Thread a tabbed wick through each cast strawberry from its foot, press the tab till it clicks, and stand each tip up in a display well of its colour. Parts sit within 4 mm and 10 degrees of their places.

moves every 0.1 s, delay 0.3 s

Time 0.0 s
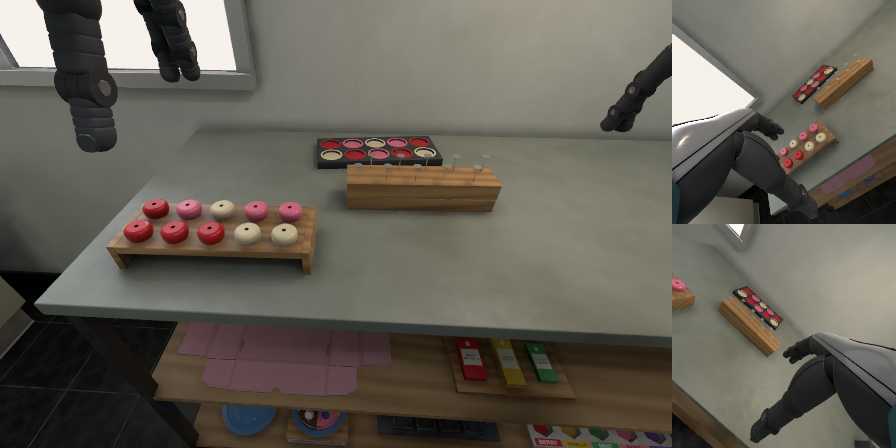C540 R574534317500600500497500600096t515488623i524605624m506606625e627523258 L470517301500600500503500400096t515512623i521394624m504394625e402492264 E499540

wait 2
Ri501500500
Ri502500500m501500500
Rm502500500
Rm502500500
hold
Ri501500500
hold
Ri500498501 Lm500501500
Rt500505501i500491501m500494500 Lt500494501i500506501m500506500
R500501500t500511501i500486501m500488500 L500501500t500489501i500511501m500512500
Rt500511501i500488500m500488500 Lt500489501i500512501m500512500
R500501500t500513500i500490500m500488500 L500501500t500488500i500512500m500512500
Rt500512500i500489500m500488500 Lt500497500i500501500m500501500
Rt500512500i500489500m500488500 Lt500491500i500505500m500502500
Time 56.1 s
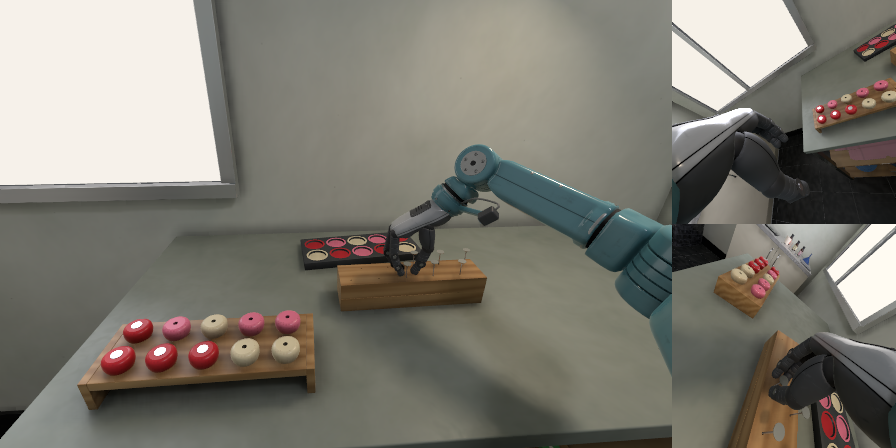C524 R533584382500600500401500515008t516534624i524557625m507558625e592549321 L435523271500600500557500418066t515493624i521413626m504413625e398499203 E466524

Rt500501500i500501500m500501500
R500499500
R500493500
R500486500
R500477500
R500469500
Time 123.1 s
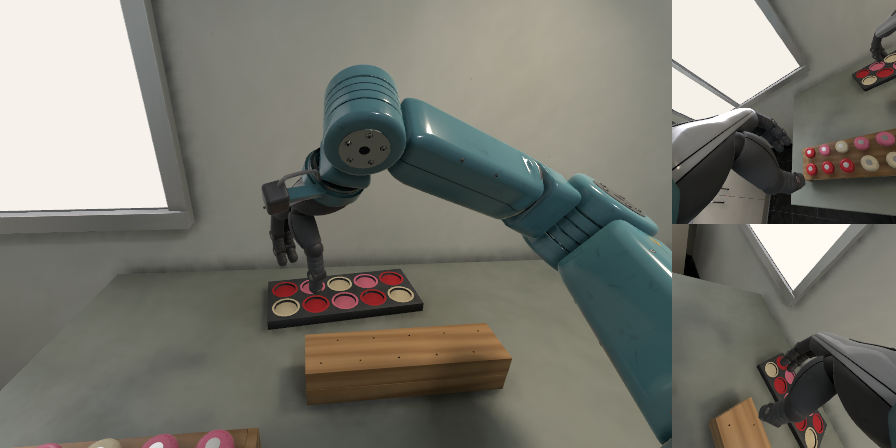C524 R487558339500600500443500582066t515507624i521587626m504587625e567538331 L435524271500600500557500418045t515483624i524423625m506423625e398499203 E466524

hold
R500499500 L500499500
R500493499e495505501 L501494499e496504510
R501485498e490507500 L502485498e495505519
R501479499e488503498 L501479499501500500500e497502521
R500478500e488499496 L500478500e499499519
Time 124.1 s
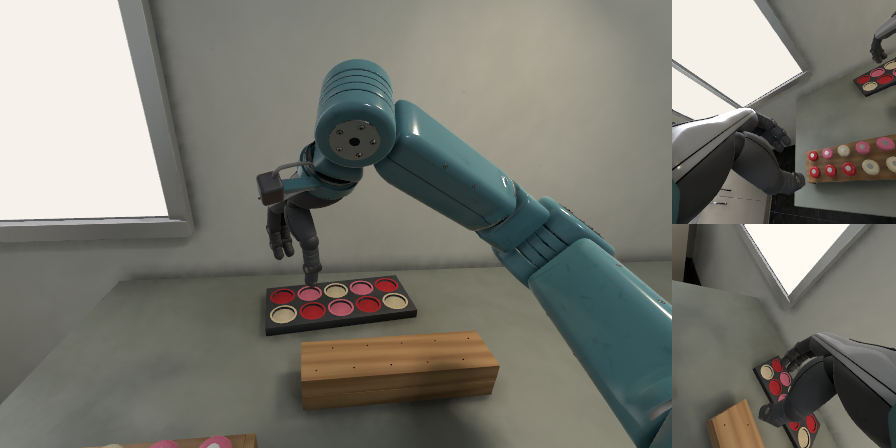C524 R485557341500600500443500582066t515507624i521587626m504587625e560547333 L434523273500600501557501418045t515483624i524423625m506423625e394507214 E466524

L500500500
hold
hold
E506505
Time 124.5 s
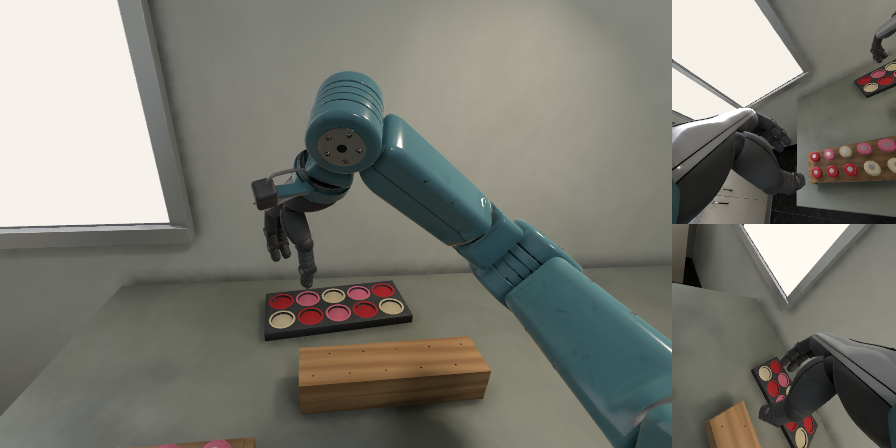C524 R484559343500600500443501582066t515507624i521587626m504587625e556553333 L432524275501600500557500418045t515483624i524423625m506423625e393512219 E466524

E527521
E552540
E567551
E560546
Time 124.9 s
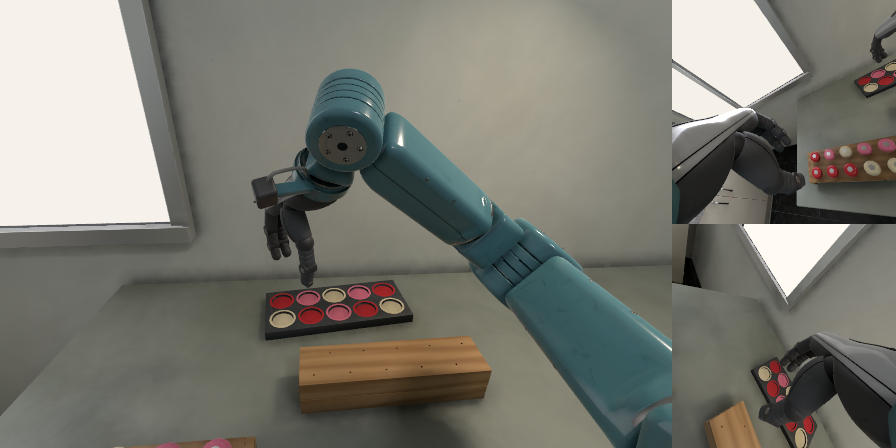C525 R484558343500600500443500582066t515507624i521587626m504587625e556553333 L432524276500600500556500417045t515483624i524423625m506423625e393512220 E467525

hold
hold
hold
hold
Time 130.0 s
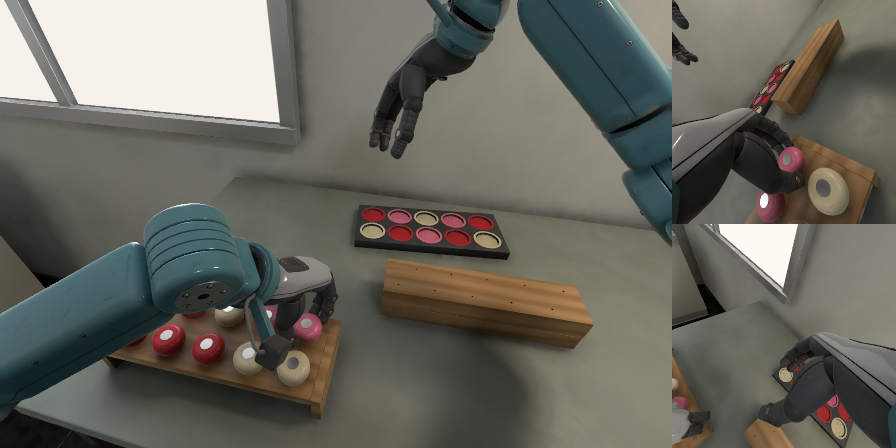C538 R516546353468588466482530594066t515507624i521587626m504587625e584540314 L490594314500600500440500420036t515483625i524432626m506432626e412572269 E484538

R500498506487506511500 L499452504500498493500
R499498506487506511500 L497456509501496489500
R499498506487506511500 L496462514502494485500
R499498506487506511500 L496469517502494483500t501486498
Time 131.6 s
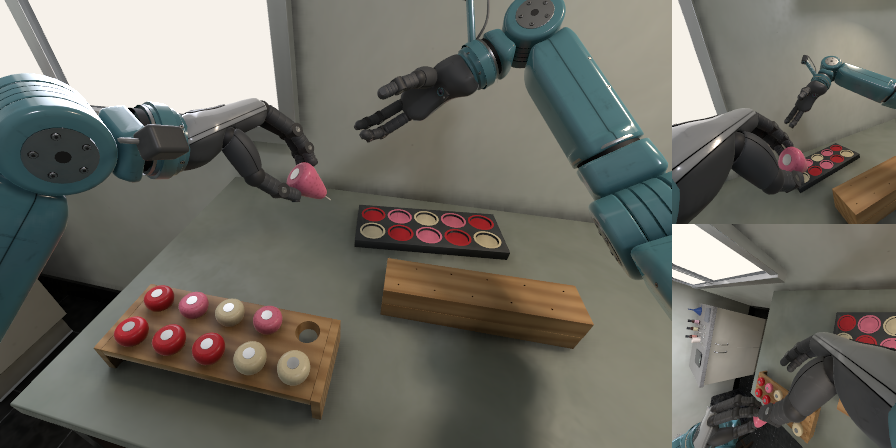C538 R512538362415503447471580552066t515507624i521587626m504587625e581553314 L488546336568571520483541410033t515481624i524432626m506433626e412574269 E484538

R490495502487505510500 L498481519502494483500e498497501
R487494499490504507500 L498478522502494483500e498492503
R486494498495502504500 L497476524502494483500e500490505
R491496498498501502500 L498478520502495486500t501486498e501489506
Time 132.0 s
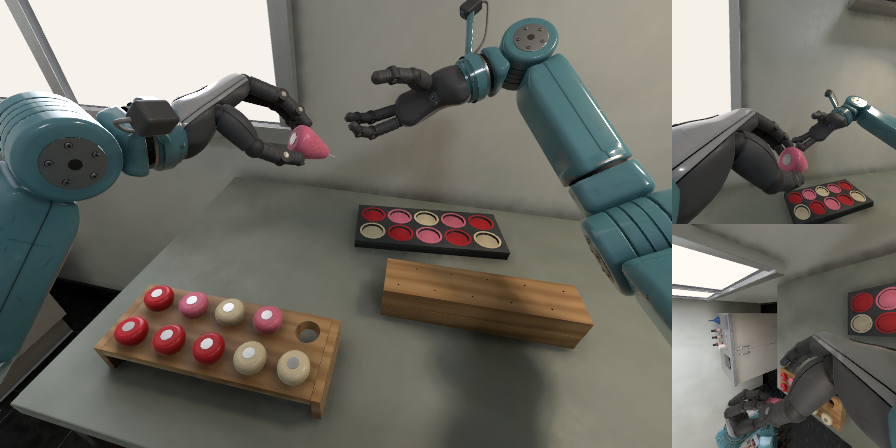C538 R509535364412482455463583541066t515507624i521587626m504587625e581557313 L487539343580553528501546411033t515481624i524432626m506433626e413576268 E484538

R497499499 L499484515502496491500t501484497i499507498e501491505
L500491509501498495500t501486498i499506499e501494503
L500497503500499498500t501487498m500506498
hold
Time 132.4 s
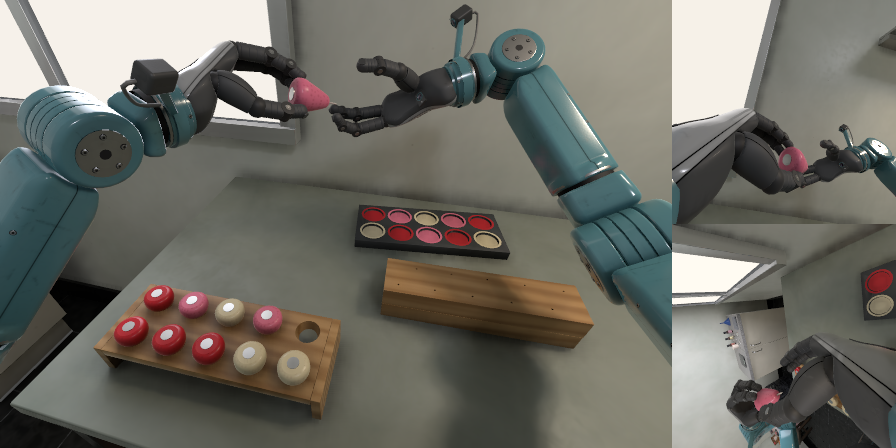C538 R504532363412472461458584533066t515507624i521587626m504587625e580560313 L486527353587531537520546414033t515481624i524432626m506433626e413570271 E484538

hold
R497499498t500503500i500498500m500497500
R492497495t500505500i500496500m500495500
R487495493t500505500m500495500
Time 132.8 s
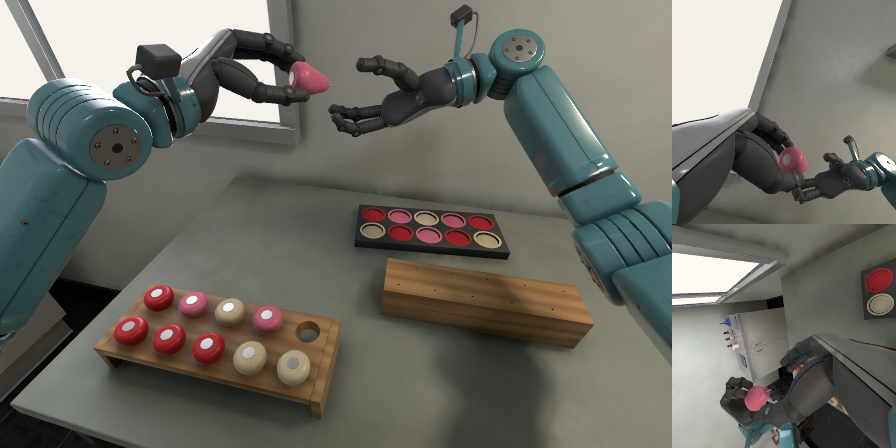C538 R504532363412472461458584534066t515507624i521587626m504587625e580560313 L486526355588528539523546414033t515481625i524432626m506433626e413570271 E484538

R484494492t500505500i500496500m500495500
R482493491t500504500i500496500m500495500
R480493491t500504500i500495500m500495500
R482494492t500504500i500495500m500495500
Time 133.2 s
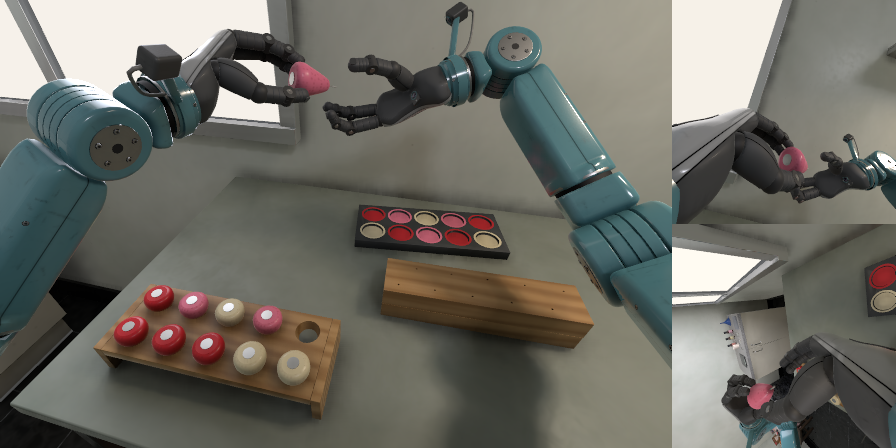C538 R501531361412472461458584534058t515510624i521584626m504583625e579560313 L486526355588528539523546414033t515481625i524432626m506433626e413570271 E484538

R485495494t500504500i500495500m500495500
R489497495t500504500i500495500m500495500
R493498497t500504500i500494500m500495500
R497499499t500504500i500494500m500495500
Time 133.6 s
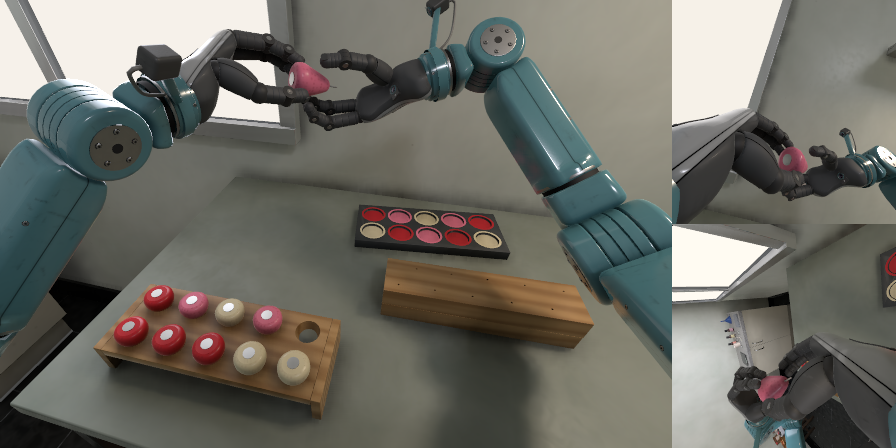C538 R493528358412472461458584534048t515515624i521579626m504577625e577560314 L486526355588528539523546414033t515481625i524432626m506433626e413570271 E484538

Rt500504500i500494500m500495500
Rt500504500i500494500m500495500
Rt500499500i500494500m500500499
Rt500505499i500496499m500498499 Lt501490499i500504499m500505499
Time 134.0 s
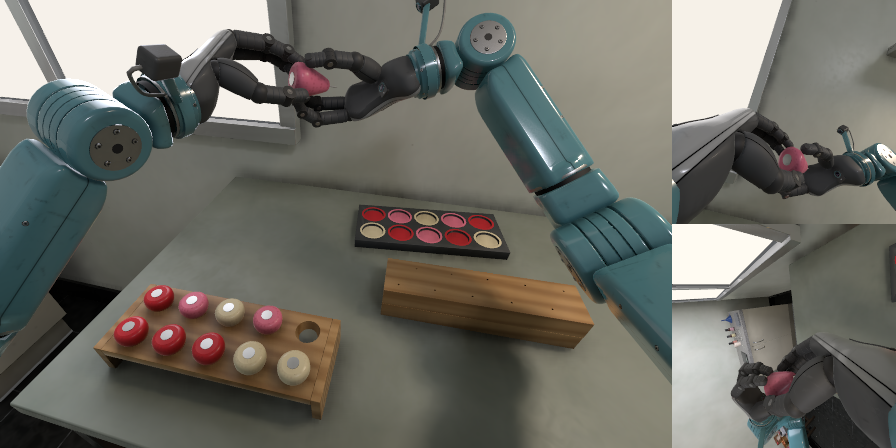C538 R490527356412472461458584534037t515519624i521572626m504571625e575560315 L486526355588528539523546414033t515481625i524432626m506433626e413570271 E484538

Rt500512498i500494498m500496499 Lt500497500i500501500m500502500
R501500500m500496499 L497500499t500501500i500499500m500499500
R509503503i500494498 L489497495t500501500i500498500m500499500
R518507508501500500500t501512498i500492498m500494498 L481496490500500501500t500502500i500498500m500498500
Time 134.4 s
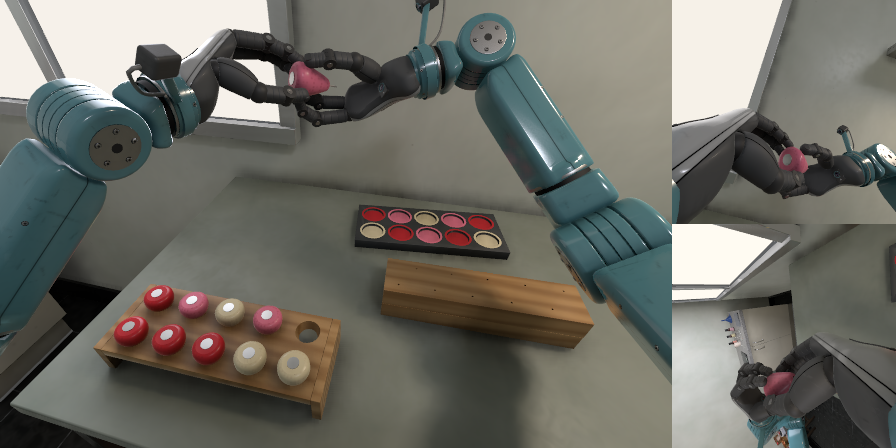C538 R490527356412472461458584534034t515520624i521568626m504569625e575560314 L486526355588528539523546414034t515481625i524432626m506433626e413570271 E484538

R526512511504499496500 L480503479500502504500t500503500i500494500m500493500
R529516511507497492500i499493499m500495499 L483513470499503508500t500504500i500492500m500491500
R527518510509496489500 L492522467498505513500t500501499m500493499
R524519509511496487500 L502527469498506516500t500499499
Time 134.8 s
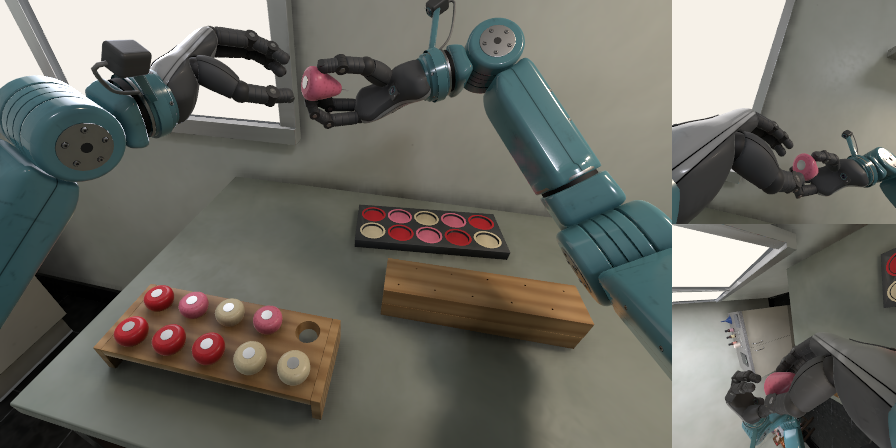C538 R495529358412473461458584535032t515521624i522568625m504569625e577560314 L480525351587529539522546414037t515483625i524430626m506431626e410570269 E484538

R521518509512496486500 L506526473498507517500t500498500
R519516508512496486500 L507524476498507518500
R517513506512496487500 L506521479498507518500
R516512506512496487500 L506519481497507518500
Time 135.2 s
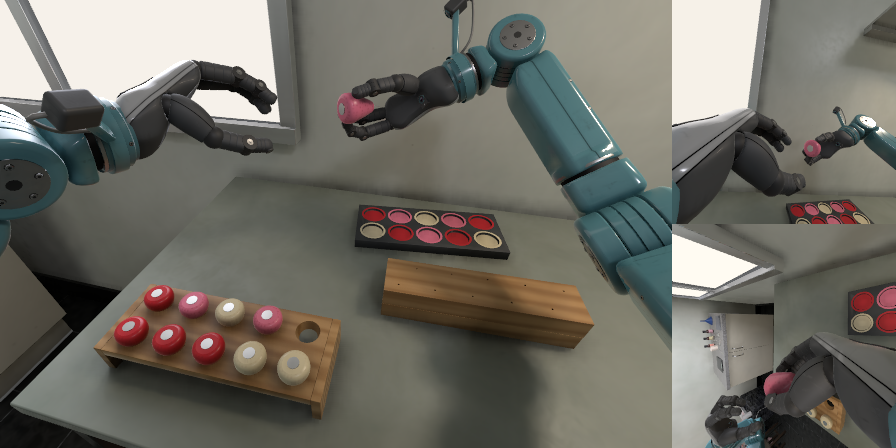C538 R506538363412494453471584545032t515521624i521568626m504569626e580556314 L478535338582547532507547412046t515484624i524423626m506423625e399570262 E484538

R515512506511496486500 L506517482497507518500
R514511505511496486500 L506517482497507518500
R513511504512496487500 L505517483498507517500
R512511504512496487500 L505517483498507517500
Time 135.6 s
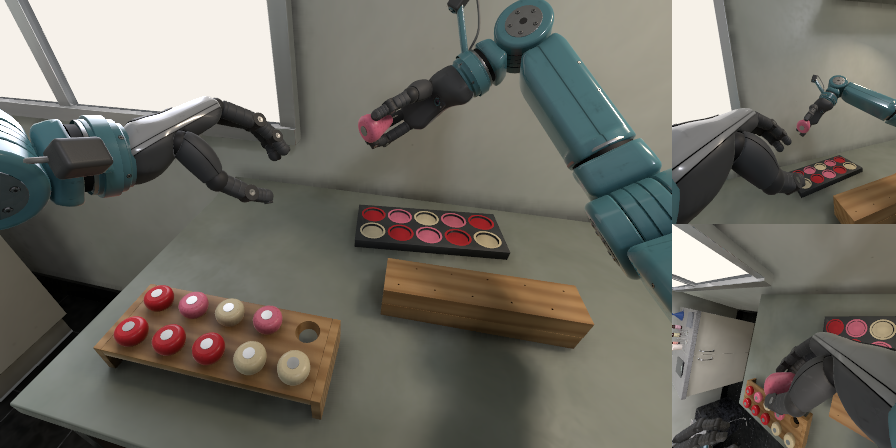C538 R514545366416520449483579559032t515521624i521568626m504569626e581551315 L480545328569569522486542411045t515483625i524423626m506423625e394565260 E484538

R512510504512496486500 L506517483498506518500e501482506
R511509504512496486500 L507517482498506518500
R511510504512496487500 L507519481497507518500
R511510504512496487500 L507521480497507518500
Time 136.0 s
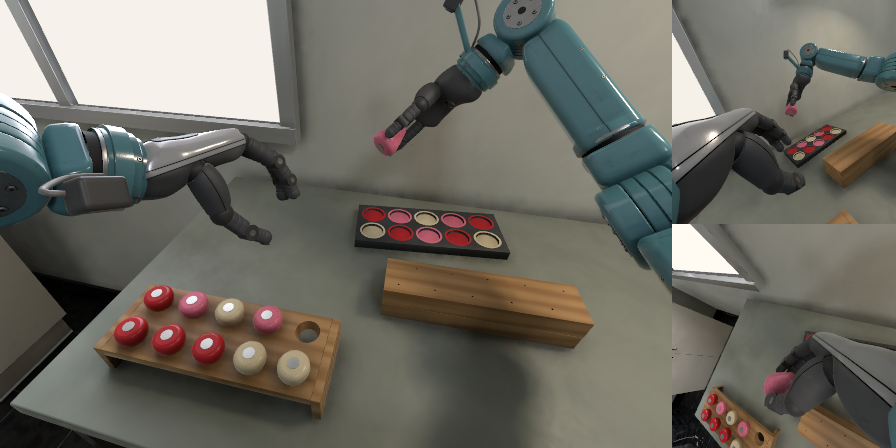C538 R520551368426545450494570571032t515521624i521568626m504569626e582547315 L482553320551585513467533412045t515483625i524423626m506423625e394559262 E484538

R511510504511496487500 L507523478498506518500
R511510503511496487500 L507525477498506517500
R512511503512496487500 L508530476498506516500
R512512504512496486500 L508533477498506516500
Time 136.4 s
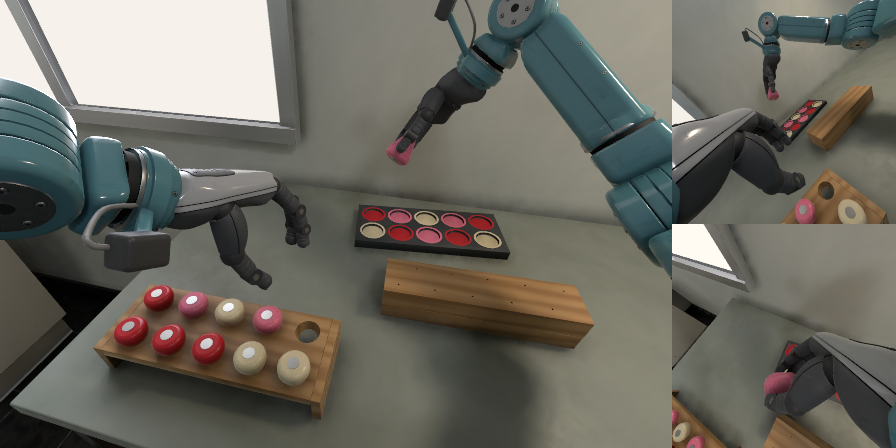C538 R525556370440567456502556583032t515521624i521568626m504569626e584546314 L484562311527596505451519415045t515483625i524423626m506423625e396553265 E484538

R512512504512496486500e510499496 L505530484498505512500
R513512504512496487500 L503523491499503507500
R513514503511496487500 L501513496
R514516504511496487500
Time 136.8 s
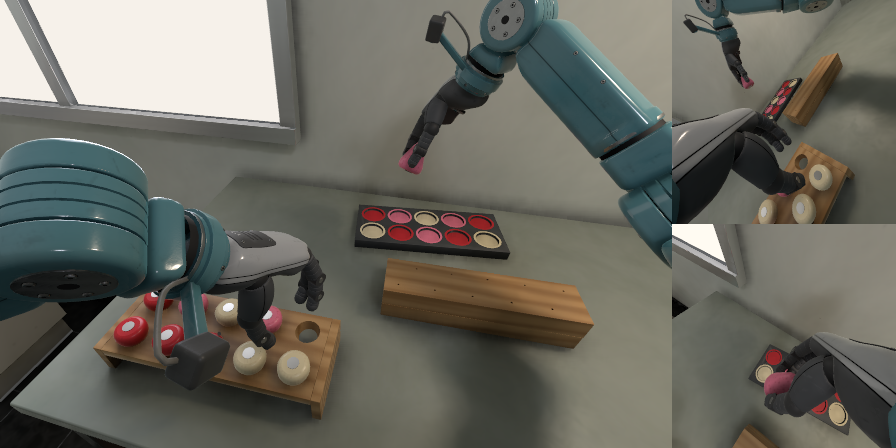C538 R531562372458584467507539592032t515521624i521568626m504569626e587546313 L487576301504600501441503419045t515483625i524423626m506423625e401551269 E484538

R515518504512496487500
R516521504512496487500 L500500500
R516524505511496487500
R514527504510496487500
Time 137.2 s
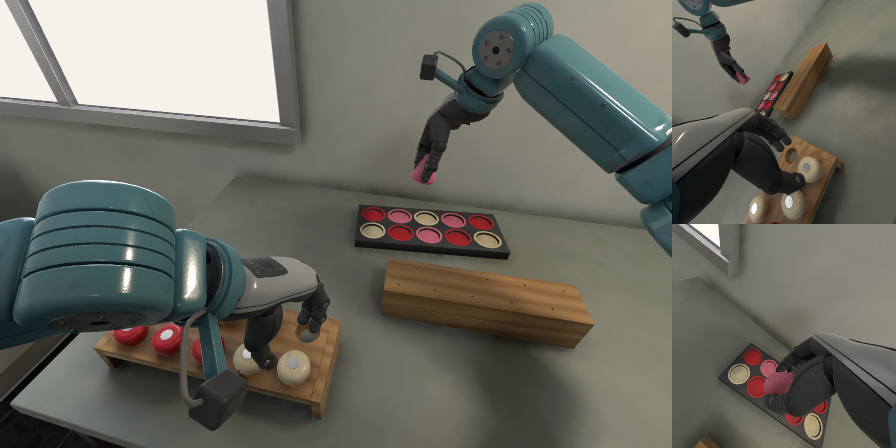C538 R538568374477596481507521598032t515521624i521568626m504569626e592547311 L487581300500600501440500420045t515483625i524423626m506423625e402553270 E484538

R510525502508497490500
R506521501505499495500
R502512501503500498500
R501504500
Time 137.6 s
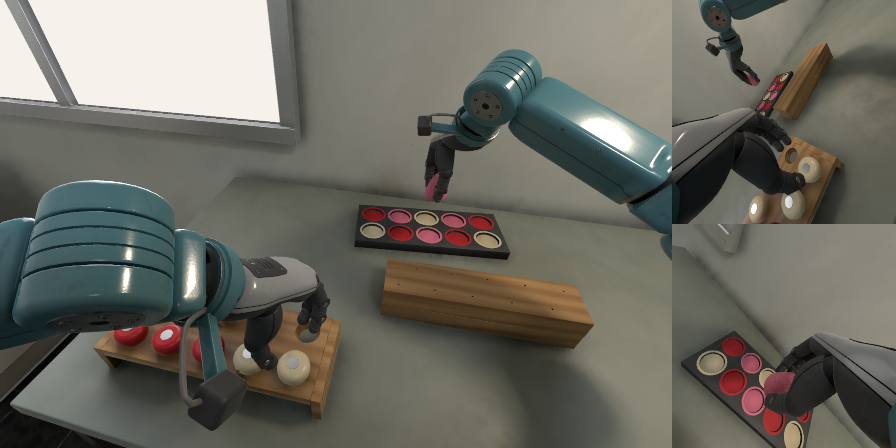C538 R545579376497600496503504600032t515521624i521568626m504569626e598551307 L487581300500600501440500420045t515483625i524423626m506423625e402553270 E484538

R500500500
hold
hold
hold
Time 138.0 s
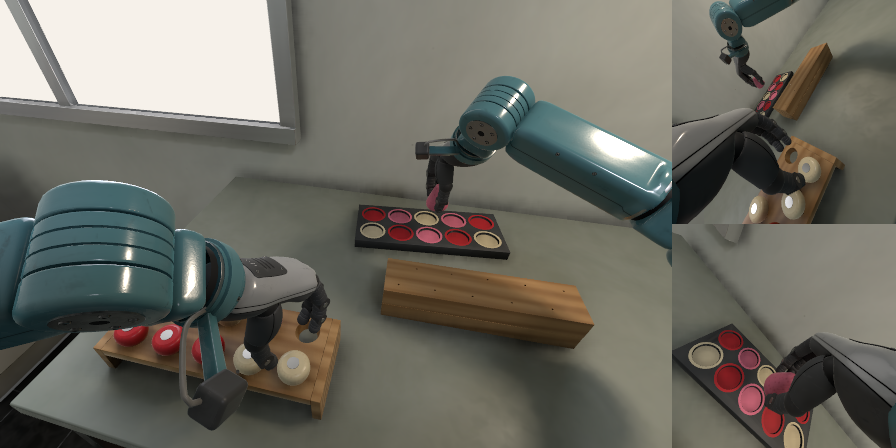C538 R546584377500600501503499600032t515521624i521568626m504569626e600554306 L487581300500600501440500420045t515483625i524423626m506423625e402553270 E484538

R500508500 L500509500
R500518500 L500519500
R500528500 L500526500499500500500
R500533500e503509496 L500527500
R500530500m501494498 L500522501
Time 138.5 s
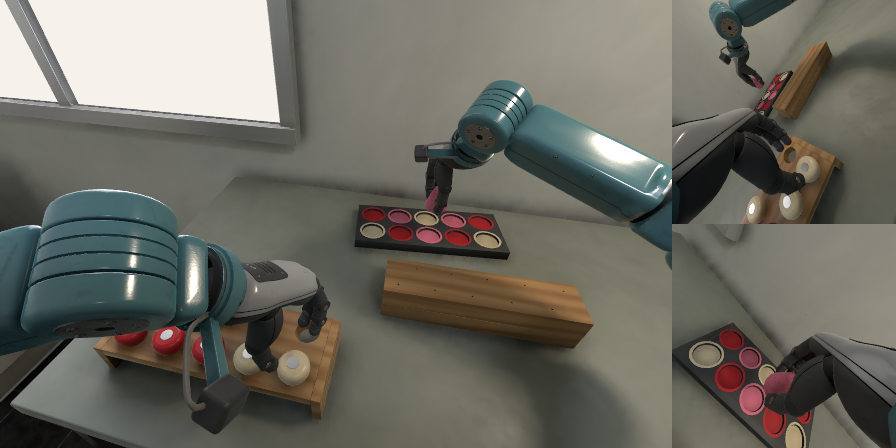C538 R546586377500600500503500600032t515521624i521568626m504569626e599554306 L487583300500600500440500420045t515483625i524423626m506423625e402554270 E484538

R500523500 L500514500
R500516500 L500507500
R500510500
hold
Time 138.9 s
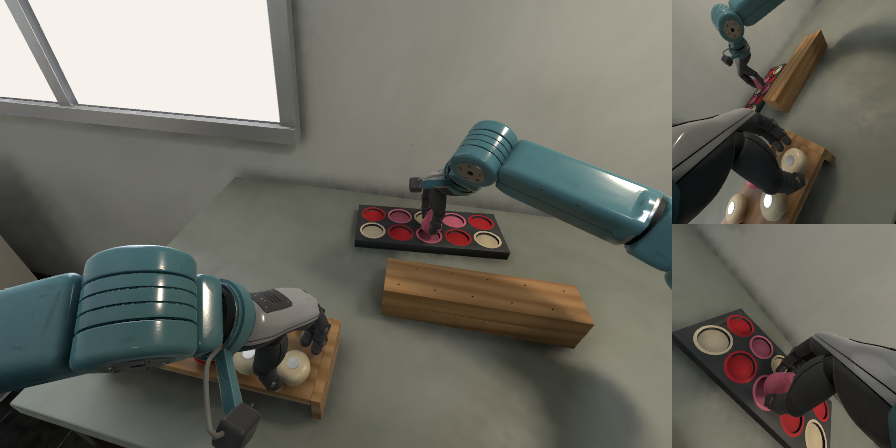C538 R546599377500600500503500600032t515521624i521568626m504569626e600558304 L487593300500600500440500420045t515483625i524423626m506423625e402561268 E484538

R500502500t501513497
Rt502514497i500492498m500494498
Rt502516497i500491498m500493498
Rt501513497i500493498m500495498 Lt500497500i500505500m500503500
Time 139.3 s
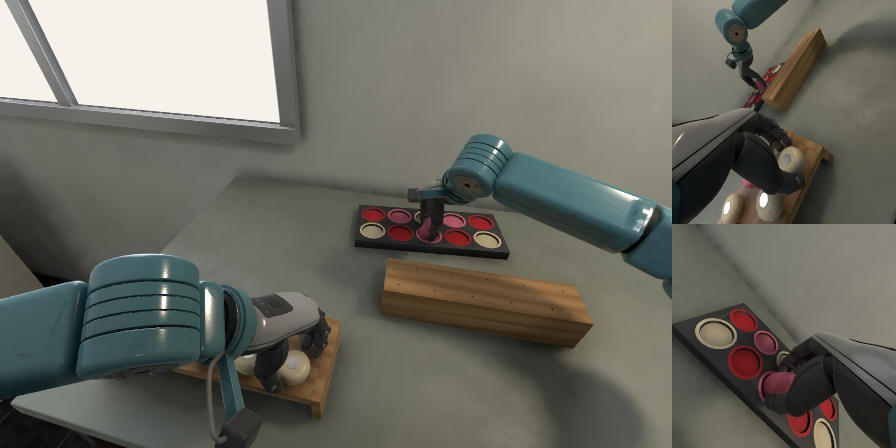C538 R546602377500600501503499600032t515521624i521568626m504569625e600560304 L487594300500600500440500420045t515483625i524423626m506423625e402562267 E484538

R500501500t500504499i500498499m500498499 L500501500t500495500i500507500m500505500
R500500500t500499500i500501500m500501500 L500502500t500495500m500505500
Rt500499500i499502500m500502500 L500502500t500499500i500507499m500505500
R500499500t500498500i499502500m500502500 Lt500501499i500507499m500505500
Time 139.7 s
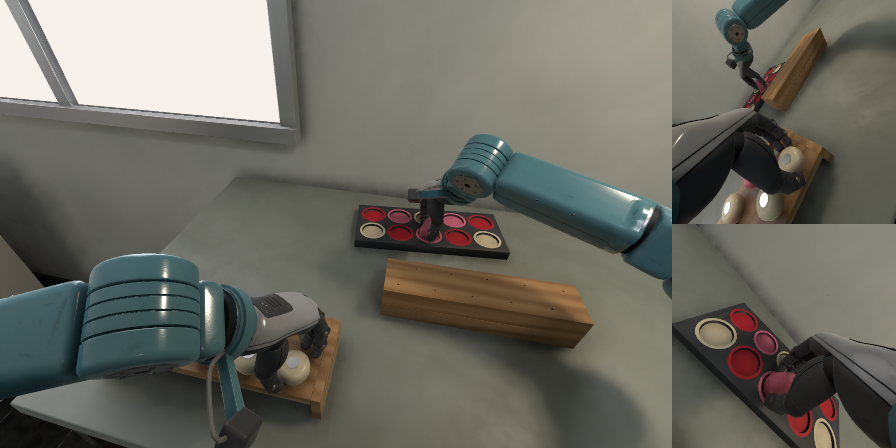C538 R546602377500600501503499600032t515521624i521567625m504568625e601560304 L487594300500600500440500420042t515482625i524425626m506424625e402562267 E484538

R500498500t500498500i500503500m500503500 Lt500501500i500502500m500505500
R500494500t500494500i500507500m500506500 Lt500498500m500500499
R500481500t500490500i500513500m500511500 Lt501491499i499503499m500501499
R500468500t500487500i500515500m500514500 L499500500t501485497i499507498m500504498
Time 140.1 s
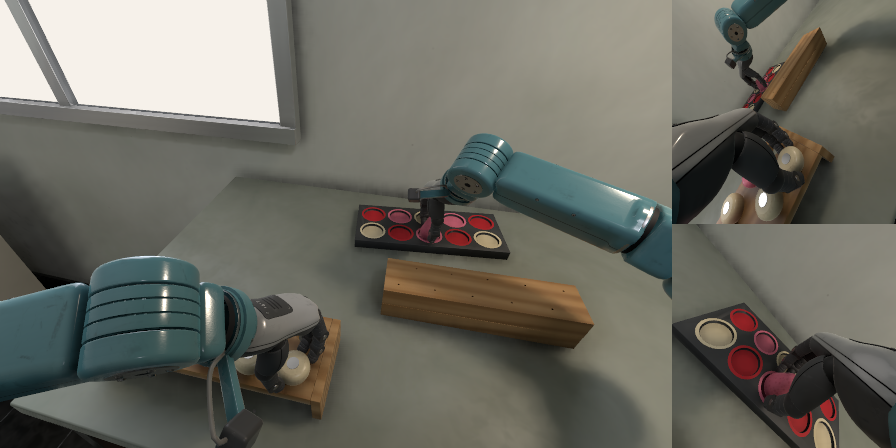C538 R546602377500600500503500600036t515519624i521570625m504571625e600560304 L487595300500600500440500420036t515482624i524431626m506430625e401562267 E484538

R500459500t500492500m500511500 L499495500t501487498i499506498
R500454500499500501500 L500488500i499507498m500505499
R499459499496501505500 L501477500
R499468498493502511500e499486503 L501467500t501488498e501477506
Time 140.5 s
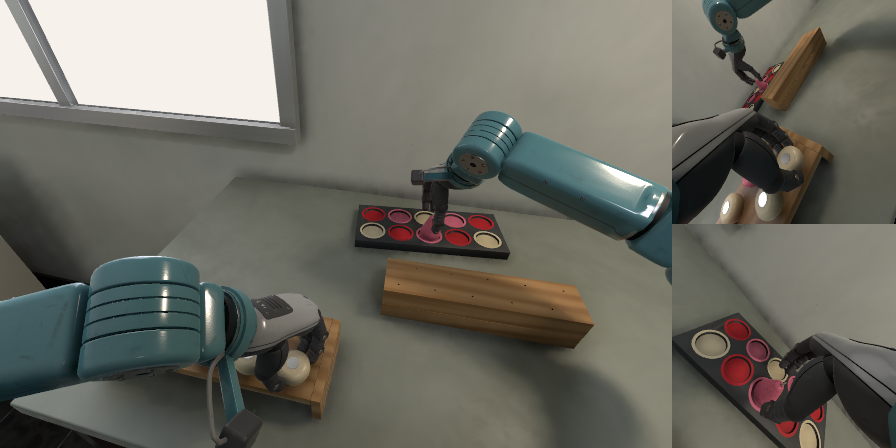C538 R546592377500600501503499600061t515508624i521584626m504583625e600557304 L487595300500600500440500420034t515479624i524431626m506430625e401562267 E484538

R498475497492503515500e501489501 L500457503500500497500
R497478496492504516500 L500452506501500494500
R495482495491504516500 L501454513501499489500
R494485495491504516500 L502459521502498485500
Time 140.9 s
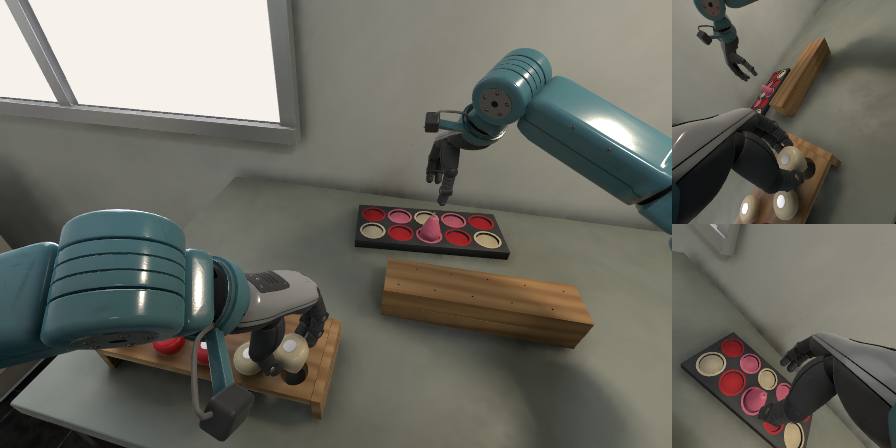C538 R545576376488599494504507600066t515506624i521587626m504587625e599551306 L487583300500600500440500420034t515480624i524431625m506431625e402556269 E484538

R494488495491504516500 L502469526502499483500t501486497i499508498m500506498
R494489494492504516500 L503477527502499482500t501484497
R494490494492505517500 L503481526502498481500t501483496i499509498m500507498
R495492494491504517500 L503483524502498481500
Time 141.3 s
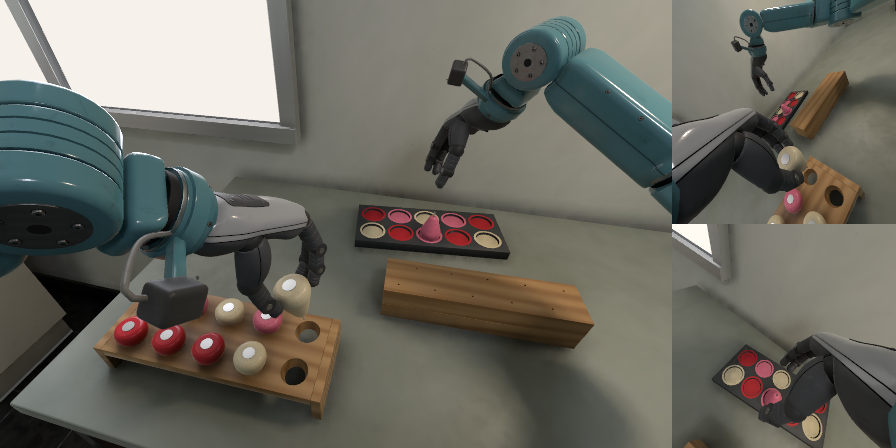C538 R542568373465592482507522597066t515506624i521587626m504587625e599549306 L488564307518598503442513419034t515480624i524431625m506431625e401550269 E484538

R495493494491504516500 L502485523503499482500
R494493494491504516500 L502486522503499482500t502484497
R494493494491504516500 L503486522502498482500
R495493494491504516500 L503486522502498482500
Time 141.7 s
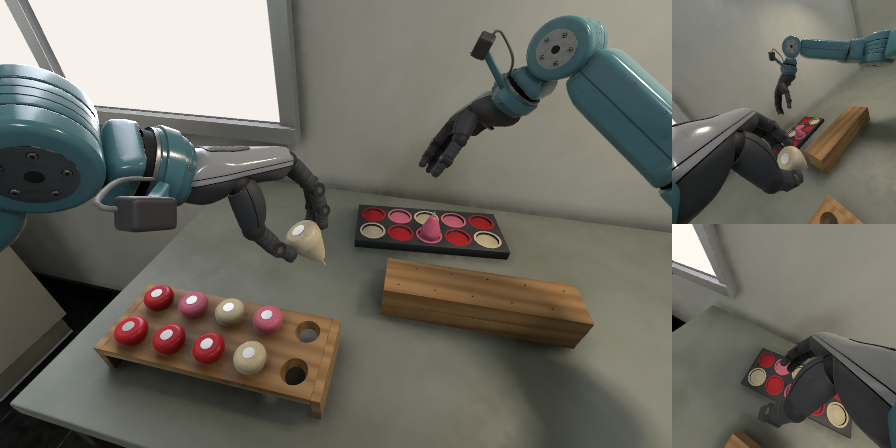C538 R539563370442577474506536593066t515506624i521587626m504587625e601551305 L490555318545589506450530419033t515479624i525431625m507431625e400556267 E484538

R495494494492504517500 L503486523502499482500
R494494494492504517500 L503485524502499482500
R493493494491504516500e507506493 L504483525503498481500
R494493494491504516500 L504482528503498481500
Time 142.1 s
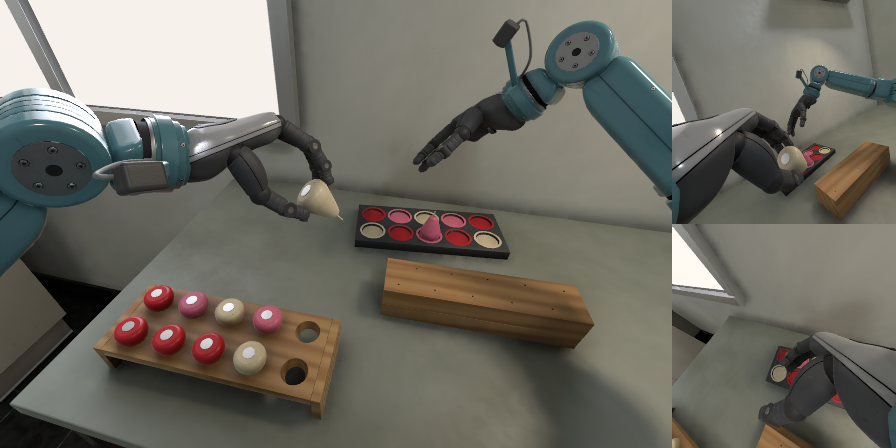C538 R536559367424557469501549587066t515506624i521587626m504587625e602553304 L492549328566574510462545419033t515479624i525432625m507431625e401563267 E484538

R494494493491504517500 L505481531502499483500
R493494493492503517500 L506480532502499484500
R492493493492503516500 L506482527502498487500
R492492493491504516500 L504487519501498492500
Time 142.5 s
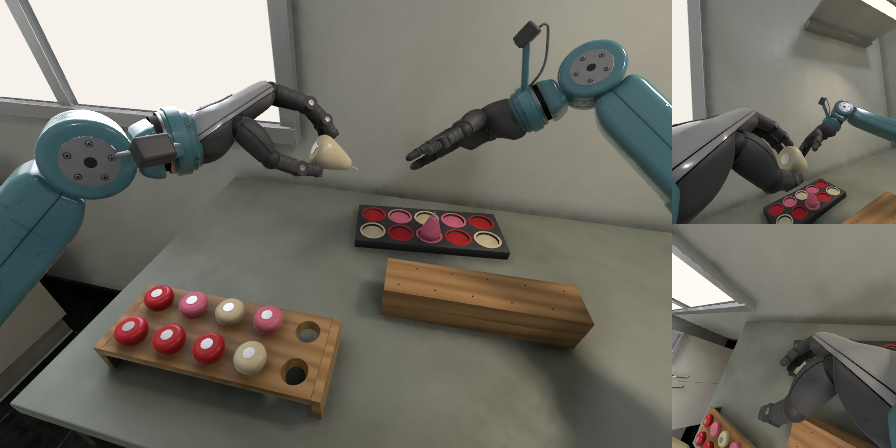C538 R532555365411532468493560580066t515506624i521587626m504587625e605557301 L494540340584553514478557421033t515479624i525432625m507431625e407569268 E484538

R491491492491504517500 L502492510500499496500
R490491491491504517500
R488491491491504516500
R486490490492504516500
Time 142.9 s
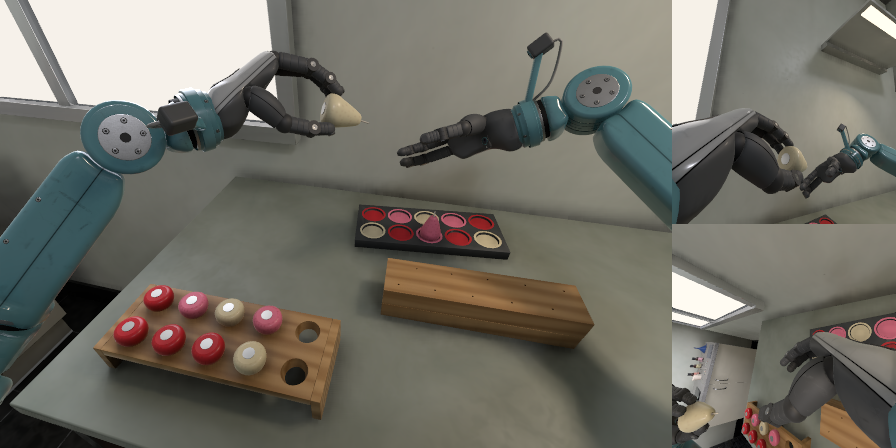C538 R529551362405505471481567572066t515506624i521587626m504587625e608561297 L496533350591538516488561422033t515479624i525432625m507431625e416570273 E484538

R484489490492504516500
R482489491492504516500
R481490492494503512500
R482491494496501507500
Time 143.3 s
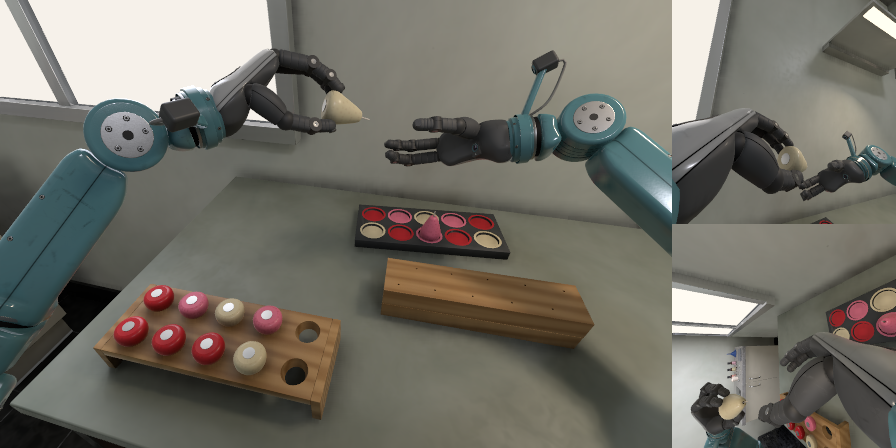C538 R523546358405478478469570565066t515506624i521587626m504587625e610566293 L496533351591538516489561421033t515479624i525432625m507431625e417569273 E484538

R488495497e498498503
hold
hold
R501500500500500500500
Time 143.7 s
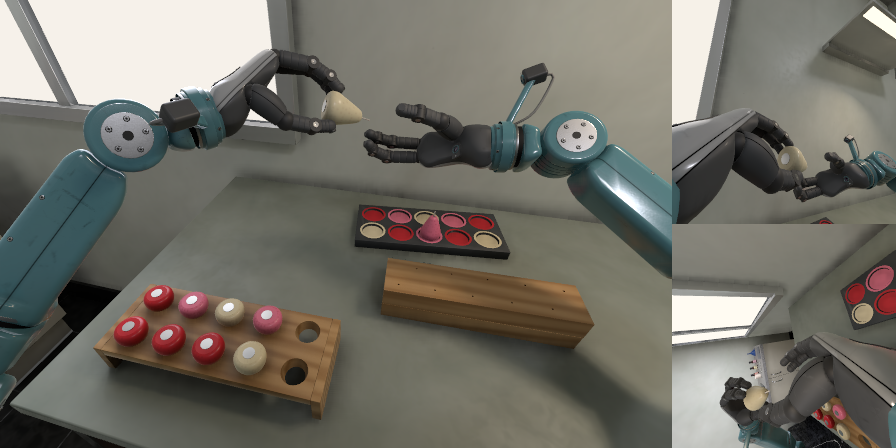C538 R516541355409463483460570560066t515506624i521587626m504587625e609570293 L496533351591538516489561421033t515479624i525432625m507431625e417569273 E484538

R500500500t500504500i500498500m500497500 Lt503483496
R496498498t500506500i500496500m500495500
R491497497i500496500m500495500
R486494497t500505500i500495500m500495500
R483492496t500504500i500495500m500495500
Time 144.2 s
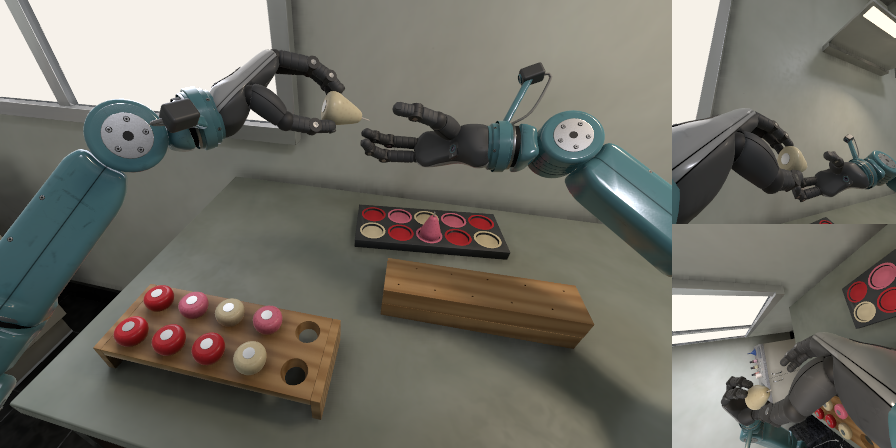C538 R515541355409462483460570560065t515507624i521587626m504587625e609569293 L496533351591538516489561421033t515479624i525432625m507431625e417569273 E484538

R480492496t500504500i500495500m500495500
R479492496t500504500i500495500m500495500
R481492497t500504500i500495500m500495500
R485493498t500504500i500495500m500495500
